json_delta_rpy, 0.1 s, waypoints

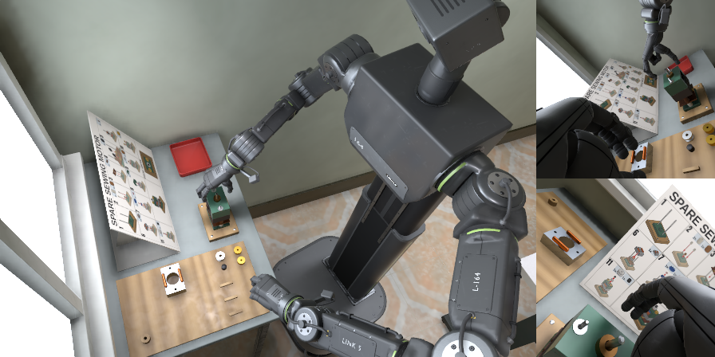R 392 -278 167, 0 0 -100, 98 -18 0, 68, tips 12 -1 104, 20 79 105, 5 80 105, -8 34 55, -18 33 50. L 441 65 256, 7 -29 -96, -24 92 -29, 19, tips 12 -24 104, 20 -55 105, 5 -55 105, -8 -34 56, -18 -33 50. Base. Camera 661 303 1220, -34 -44 -83, -85 52 8

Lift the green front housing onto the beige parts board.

{"right": {"position": {"x": -1.2, "y": -0.3, "z": -20.4}, "rotation": {"roll": -0.1, "pitch": 0.0, "yaw": 0.0}, "grip": 0.83, "thumb": {"thumb_x": 0.1, "thumb_y": 0.1, "thumb_z": 0.0}, "index": {"index_x": 0.0, "index_y": 0.2, "index_z": 0.0}, "middle": {"middle_x": 0.0, "middle_y": 0.2, "middle_z": 0.0}, "ring": {"ring_x": 0.0, "ring_y": 0.0, "ring_z": 0.1}, "little": {"little_x": 0.5, "little_y": 0.0, "little_z": -0.6}}, "left": {"position": {"x": -0.5, "y": 0.0, "z": 0.2}, "rotation": {"roll": 0.1, "pitch": 0.0, "yaw": 0.6}, "thumb": {"thumb_x": 0.0, "thumb_y": 0.2, "thumb_z": 0.0}, "index": {"index_x": 0.4, "index_y": -0.1, "index_z": -0.3}, "middle": {"middle_x": 0.0, "middle_y": -0.2, "middle_z": -0.3}, "little": {"little_x": -0.3, "little_y": 0.7, "little_z": 0.0}}, "base": {"forward": 0.2, "left": 0.0, "turn_left": 0.0}}
